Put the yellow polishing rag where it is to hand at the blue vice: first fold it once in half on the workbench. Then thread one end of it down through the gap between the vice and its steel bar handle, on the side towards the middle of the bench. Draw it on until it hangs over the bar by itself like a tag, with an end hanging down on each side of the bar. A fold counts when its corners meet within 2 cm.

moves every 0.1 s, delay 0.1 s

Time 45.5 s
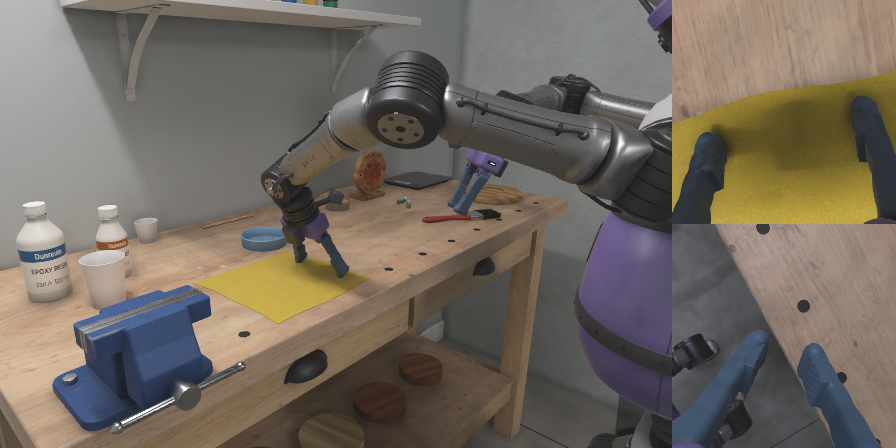C517 R562567502458591497493500600026e639514563 L495593488528591532576500435100e522506412

L528504517e500500502
L527504517e500501503
L525504515e500500505
L520504512e500501505
L515503509e500502503
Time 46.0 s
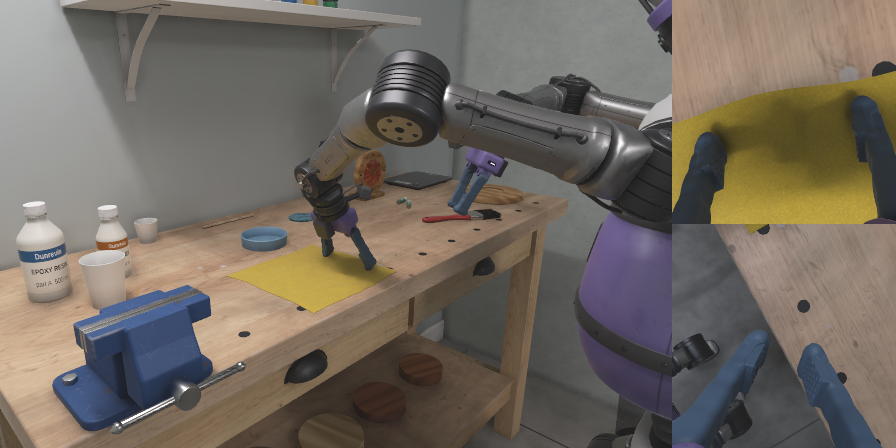C517 R562567502458591497493500600026e639514563 L508593496527591532576500435100e522505414

L508498505e500501499
L504493501e500499496
L501493500e500498497
Le500499498
hold
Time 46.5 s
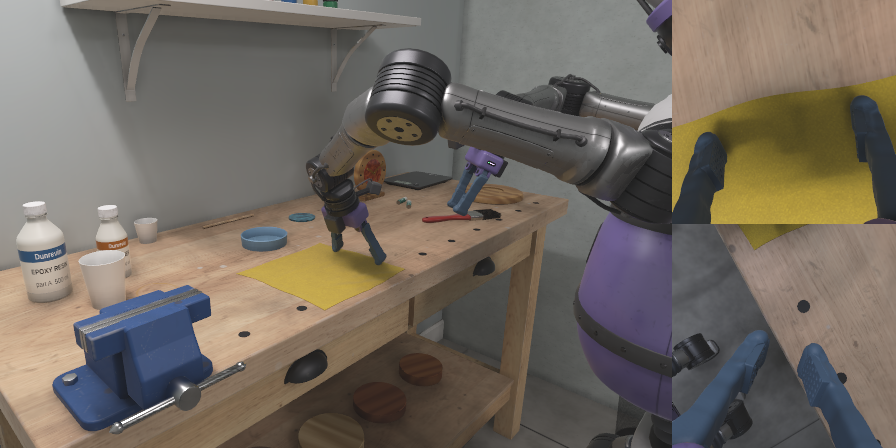C517 R562567502458591497493500600026e639514563 L511591498528591532576500435100e522505413

hold
R489503495 L495498488498500502460
R476505489 L490496475496500504460
R465507483 L486495463494500505460
R459509481 L483494456492500506460
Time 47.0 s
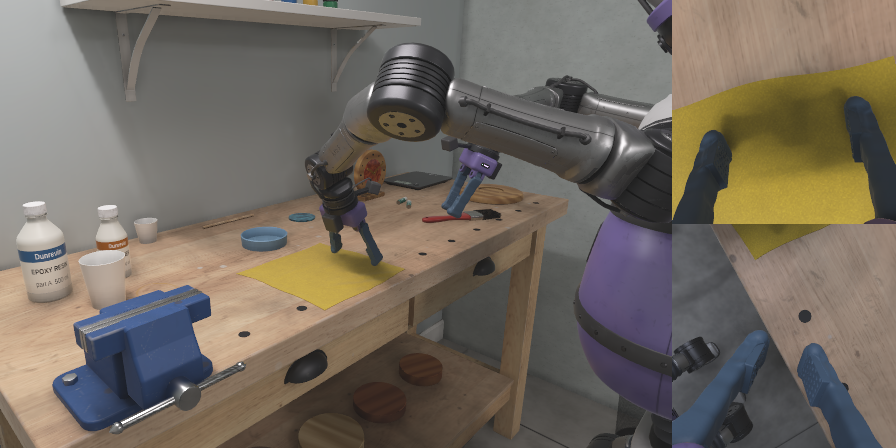C517 R555568498458591497493500600026e632515556 L508590491524593528576500435068e523502407

R456510480499500501500 L483493453492500506467
R456510480 L482493452492500507500
R459511481 L482493451491500507500
R465515483 L482493452491500506500e509489476
R474521489 L483495454492501506500e508492478
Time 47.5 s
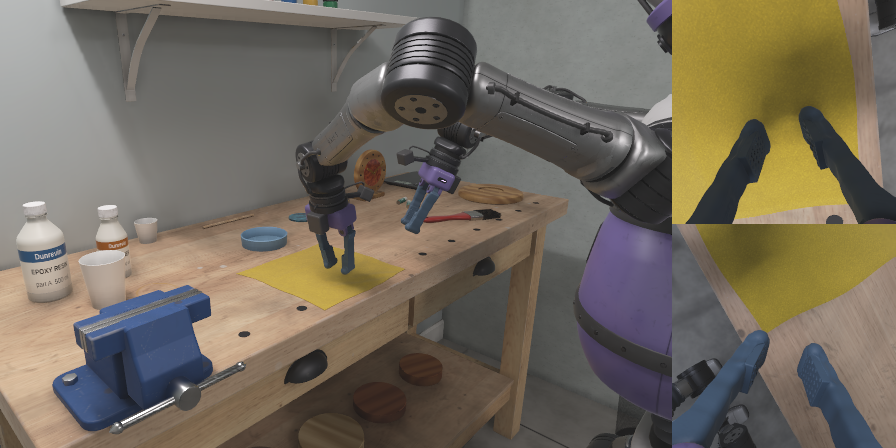C517 R534574489458591496493501600026e620520541 L500586467513598516576500435026e525497394

R484525493 L485498459493501506500e507495479
R491523496 L488504470e504500485
R494519497 L493508481498500501500e501504491
R497512500 L496506490
L499502497
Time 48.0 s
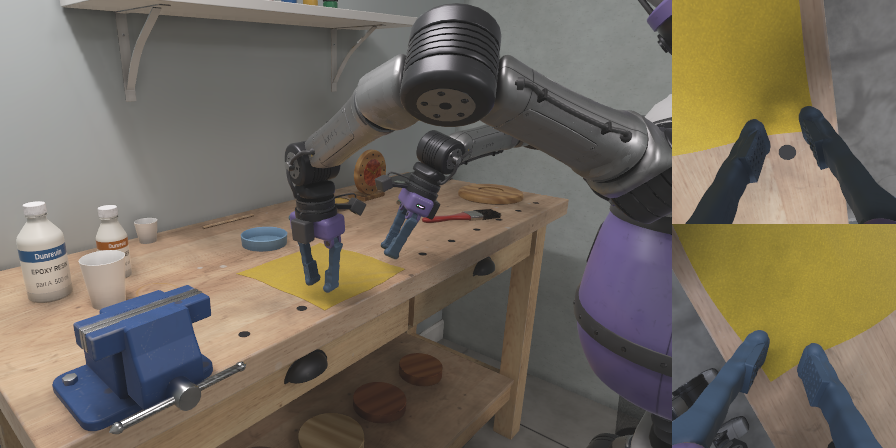C517 R525585485458591497493501600026e615528532 L493587448506600507575500434026e528496384

hold
hold
R498506499 L500507500
R497512498501500500500 L500513500
R498512499 L500513500
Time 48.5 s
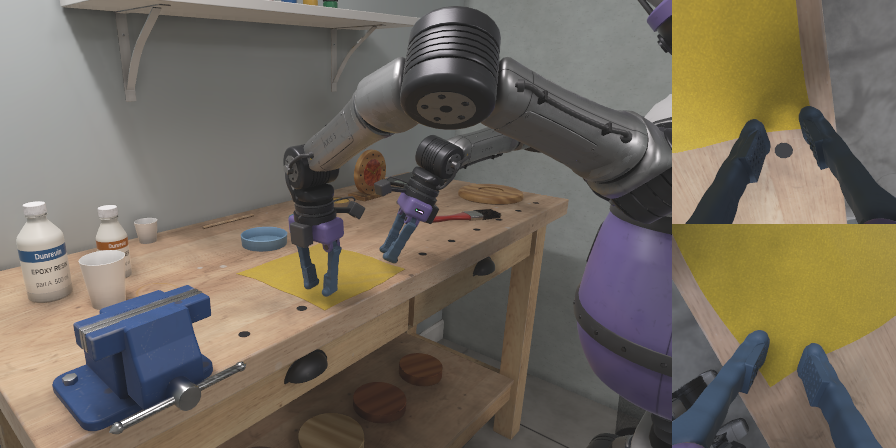C517 R525587485458590497493501600026e614529531 L492588447506600507575500434026e528497384

R499509500 L500509500
R500506500 L501507500
R500505499 L500505500
R500503500 L500503500
R500502500
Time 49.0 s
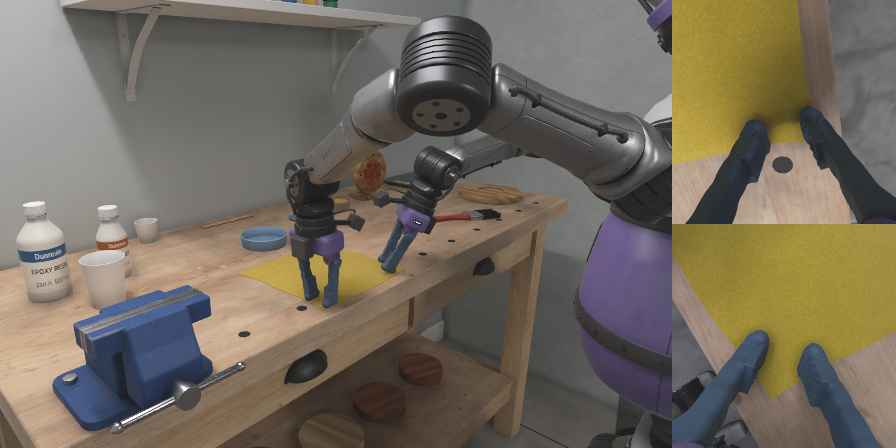C517 R524592484458591497493500600026e614531530 L492593447506600507575500434026e527499385

L500503500
hold
R500502499500500499490 L500503500500500500490
R498502497500500499490 L500503500500500500490
R496502495500500500490 L500503500500500499490
R496502496500500500490 L500503500500500499492
R498502499500500500492 L500503500500500500492
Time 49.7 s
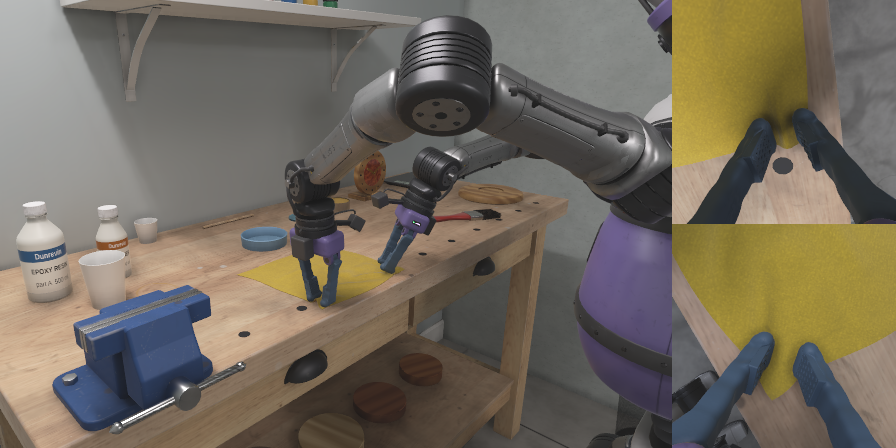C517 R523592483458591497493500600016e613532528 L492593448506600506575500434016e527499385

R499502500500500500493 L500503500500500500492
R499501500500500500495 L500502500500500500495
hold
R500500500 L500500500
R500495500 L500495500
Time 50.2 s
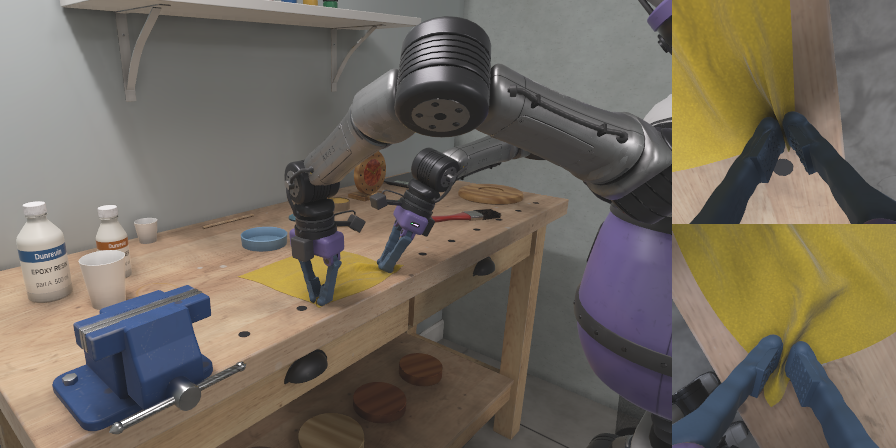C517 R523592483458591497493500600002e613532528 L493593448506600506575500434002e527499385

R500488501 L500489499
R500482500 L500483500
R500480500 L500480500
R500487500 L500487500
L500496500
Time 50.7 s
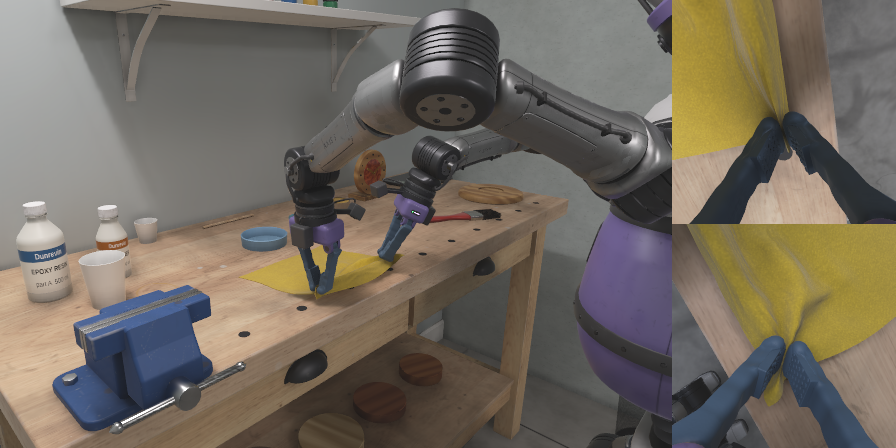C517 R523586483458591497493500600002e613528528 L493587448506600507575500434002e528497383

hold
hold
hold
hold
hold
R504488500 L504488500
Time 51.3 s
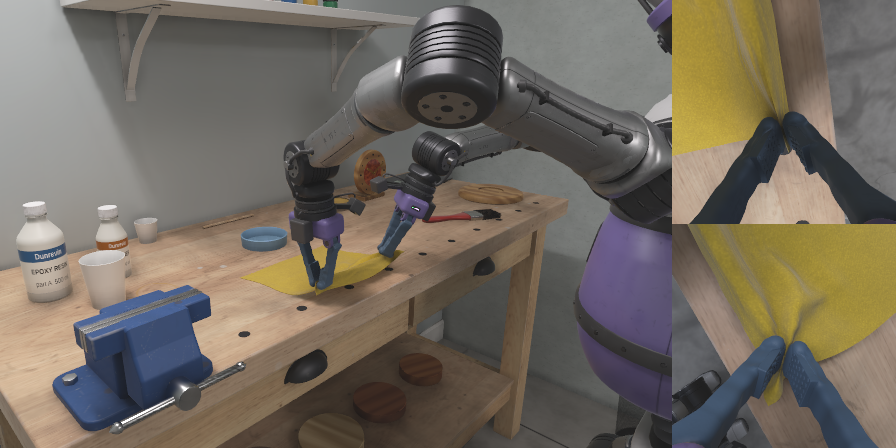C517 R523585483458591497493500600002e613528528 L492586448506600506575500434002e529496383

R508475499500500501500 L508475499
R512465499500501501500 L512464498
R514460497500501501500 L514459498e513484489
R514457498500501501500 L514457499500501499500
R515456498500501501500 L514456499
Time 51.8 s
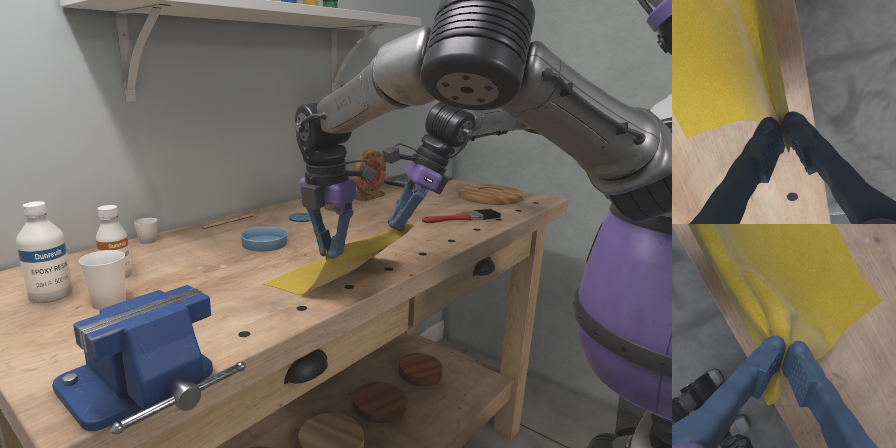C517 R528568482456590498494500600002e615519532 L498569447505600507575500434002e533491378

R515457498500500501500 L514457499499501500500
R514457497500500501500 L514457498499501500500
R514457498500501501500 L514457499
R513459499500501502500 L512458500500501499500
R507468503 L507467505
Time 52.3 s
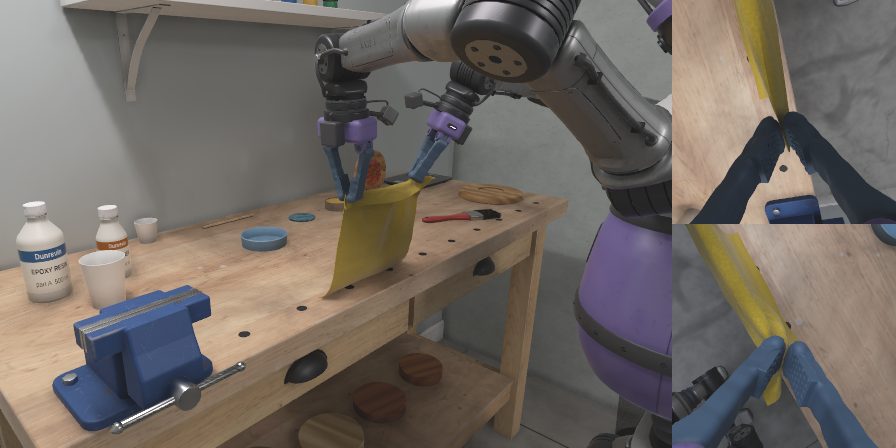C517 R537542481453588498495499600002e621503536 L506543446506600506574500433002e541483372

R500480509500501501500 L500480510500501500500
R490498515500501501500 L490499515e497492518
R484513518 L484514518e492496523
R481522519500500501500 L481523519500501500500
R480524519500501502500 L481525518
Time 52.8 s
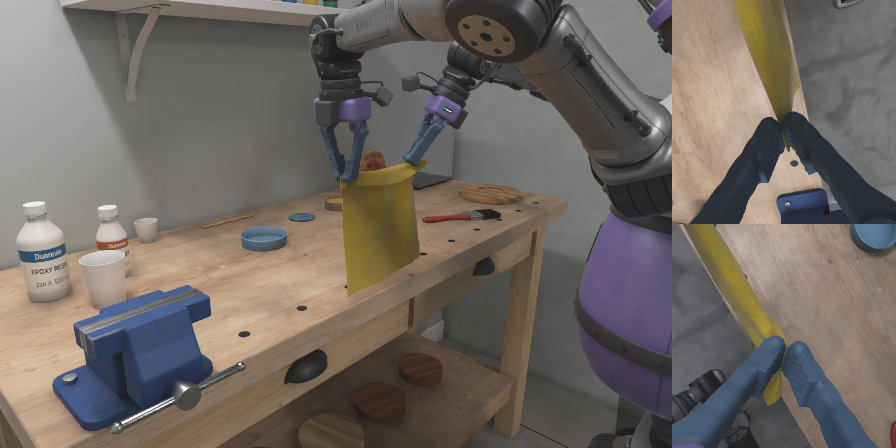C517 R532542489452588499496500600002e621505538 L501543454507600506573499432002e539480383

R481524518 L481524518
R481524518 L481524518
R481524518500500501500 L481524518e485515520
R481524518 L481524518e485518519
R481524518500501501500 L481524518
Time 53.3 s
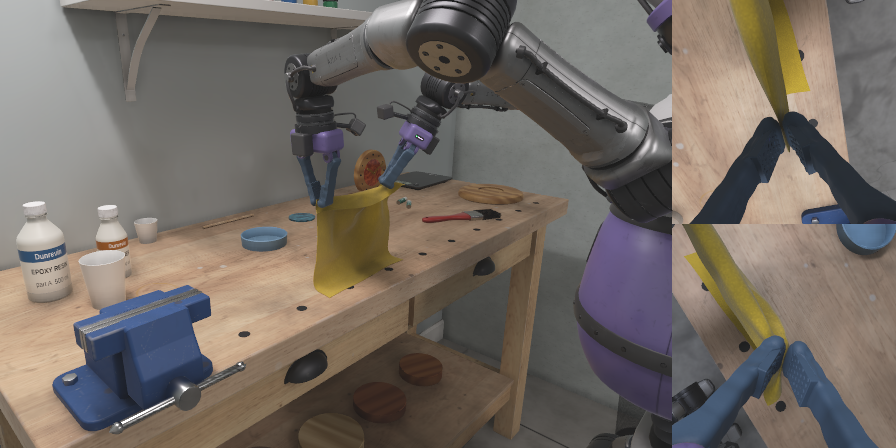C517 R521555499450587499497500600002e619514538 L491556464507600506573499432002e531487395

R481524518 L481524518
R482524518500500502500 L481524518501501501500
R482523517 L482523517
R485519514 L485519514
R489514511500501501500 L488515511500500500500
